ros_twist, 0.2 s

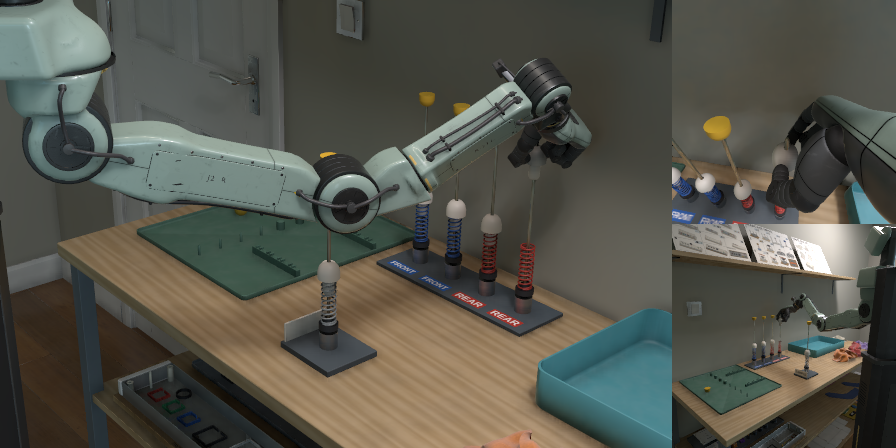R 796 344 301, -27 45 -85, 86 51 0, 18, tips 22 30 129, 23 81 131, 8 54 76, -13 52 67. Base. Camera 432 -1399 947, 1 92 -40, 100 -1 1

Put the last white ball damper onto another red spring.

twist: {linear: {x: 0.002, y: 0.000, z: -0.224}, angular: {x: 0.00, y: 0.00, z: 0.00}}
gripper: {position: 0.003}
thumb: {thumb_x: 0.000, thumb_y: 0.000, thumb_z: 0.000}
index: {index_x: 0.000, index_y: 0.000, index_z: 0.000}
middle: {middle_x: 0.000, middle_y: 0.000, middle_z: 0.000}
ring: {ring_x: 0.000, ring_y: 0.000, ring_z: 0.000}
cmd_vel: {linear: {x: 0.000, y: 0.000}, angular: {z: 0.00}}
